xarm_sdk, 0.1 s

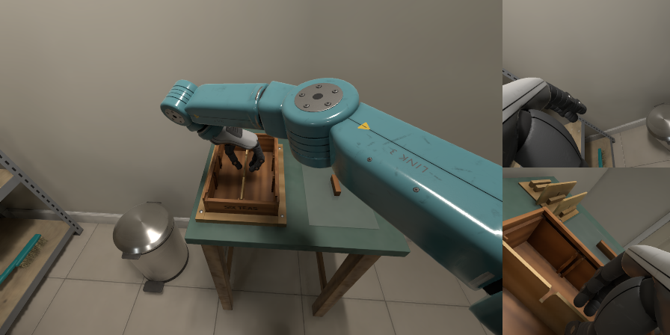R 599 -161 59, -3 -8 -100, -36 -93 8, 17, tips 15 31 124, 21 63 125, 4 63 126. L 438 360 471, 0 0 -100, -100 0 0, 96, tips 15 12 123, 21 -106 124, 4 -106 125. Base. Head -20 46. Camera 198 -28 481, 66 -24 -72, -35 -94 0
right.set_servo_cartesian([598.9, -160.6, 59.3, 175.4, 0.0, -21.1])
right.set_gripper_position(152)
right.move_thumb(14.6, 30.9, 123.9)
right.move_index(20.6, 62.7, 125.2)
right.move_middle(3.8, 63.3, 125.7)
left.set_servo_cartesian([438.1, 360.5, 471.5, 179.9, -0.1, -90.1])
left.set_gripper_position(850)
left.move_thumb(15.1, 12.0, 123.1)
left.move_index(21.2, -105.7, 124.2)
left.move_middle(4.1, -106.2, 125.3)
base.move(0.0, 0.0, 0.0)
head.move(-20.4, 45.6)

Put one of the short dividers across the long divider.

right.set_servo_cartesian([599.8, -164.1, 85.9, 175.4, 0.0, -20.1])
right.set_gripper_position(154)
right.move_thumb(14.6, 30.6, 124.0)
right.move_index(20.6, 62.4, 125.2)
right.move_middle(3.9, 62.9, 125.7)
base.move(0.0, -0.1, 0.0)
head.move(-20.3, 45.6)
